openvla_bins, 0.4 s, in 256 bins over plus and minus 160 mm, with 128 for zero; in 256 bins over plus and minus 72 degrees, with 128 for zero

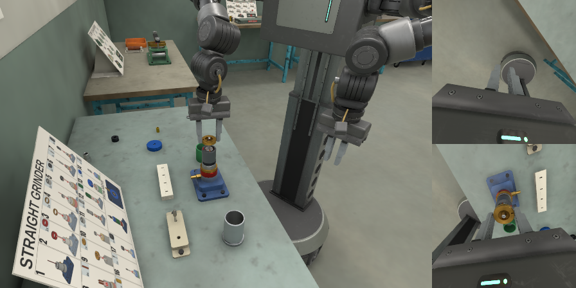R -21 -19 795, -1 83 55, -98 10 -17, 43. L 313 37 723, -2 83 55, -72 -40 57, 17. Base. Camera 607, 2 -83 -55

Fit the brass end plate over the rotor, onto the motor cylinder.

127 134 132 128 128 128 92 128 128 128 128 128 128 40 128 128 128
